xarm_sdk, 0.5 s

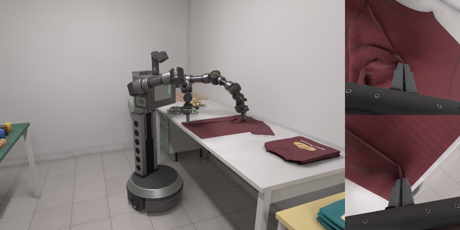R 370 37 875, 0 0 -100, 35 -94 0, 2. L 706 404 886, 20 34 -92, 93 -35 8, 2. Base. Camera 1433 -1429 1440, -62 74 -27, 77 64 -1
right.set_servo_cartesian([369.9, 37.4, 875.2, 179.9, 0.1, 20.8])
right.set_gripper_position(17)
left.set_servo_cartesian([706.2, 404.1, 886.4, 175.3, -22.8, 71.3])
left.set_gripper_position(14)
base.move(0.0, 0.0, 0.0)

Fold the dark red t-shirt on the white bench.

right.set_servo_cartesian([371.2, 35.8, 864.8, 180.0, -0.1, 17.4])
right.set_gripper_position(10)
left.set_servo_cartesian([711.4, 402.0, 867.8, 174.7, -22.3, 72.6])
left.set_gripper_position(11)
